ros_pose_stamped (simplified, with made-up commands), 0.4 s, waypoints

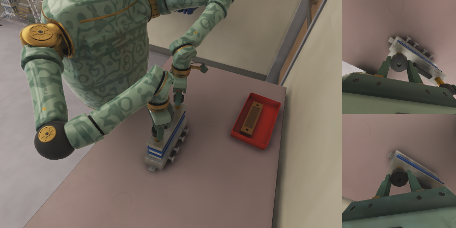R 403 -130 178, 1 0 -100, -84 54 -1, 42. L 358 51 179, 0 0 -100, 57 -82 0, 42. Base. Camera 705 -496 752, -40 57 -72, 79 61 5
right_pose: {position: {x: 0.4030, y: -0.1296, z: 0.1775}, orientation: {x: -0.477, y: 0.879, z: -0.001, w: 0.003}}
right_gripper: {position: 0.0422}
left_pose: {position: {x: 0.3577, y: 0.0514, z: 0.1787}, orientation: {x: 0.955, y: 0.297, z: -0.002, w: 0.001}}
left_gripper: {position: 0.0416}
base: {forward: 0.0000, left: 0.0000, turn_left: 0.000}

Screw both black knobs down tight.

right_pose: {position: {x: 0.4027, y: -0.1290, z: 0.1772}, orientation: {x: -0.049, y: 0.999, z: -0.002, w: 0.002}}
right_gripper: {position: 0.0323}
left_pose: {position: {x: 0.3587, y: 0.0510, z: 0.1782}, orientation: {x: 0.989, y: -0.147, z: 0.001, w: 0.001}}
left_gripper: {position: 0.0318}
base: {forward: 0.0000, left: 0.0002, turn_left: 0.001}
